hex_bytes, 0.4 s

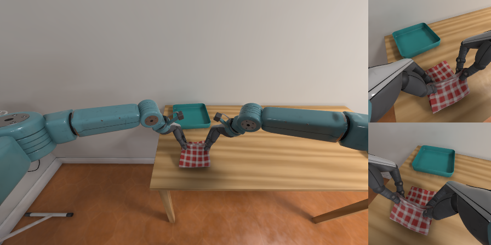R 91 449 335, -52 79 -33, 5 41 91, 0, tips 12 37 125, 17 49 125, 4 50 126. L 3 449 338, 47 79 -39, -6 -42 -91, 0, tips 14 -39 125, 20 -51 126, 4 -50 125. Base. Head 0 43. Camera 530, 0 68 73, 100 0 0

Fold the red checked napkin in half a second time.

7E192181F9D37F98EEFFF8008008008008008008008008007EF6D583765281B6E4FFF800800800800800800800800800800800800800800
